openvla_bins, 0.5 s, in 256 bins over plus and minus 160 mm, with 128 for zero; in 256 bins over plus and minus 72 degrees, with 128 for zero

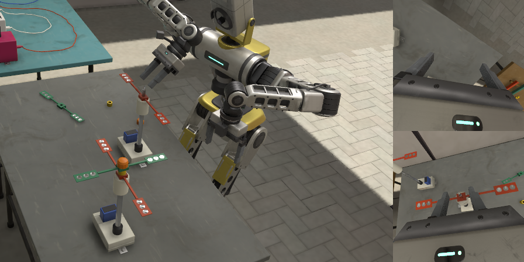R -161 -169 1608, -70 71 5, -53 -57 63, 47. L 83 59 1532, -15 79 59, 72 50 -48, 110. Base. Camera 1177, 15 -79 -59

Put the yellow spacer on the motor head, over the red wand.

133 100 107 128 128 128 108 133 100 107 128 128 128 255 128 128 128
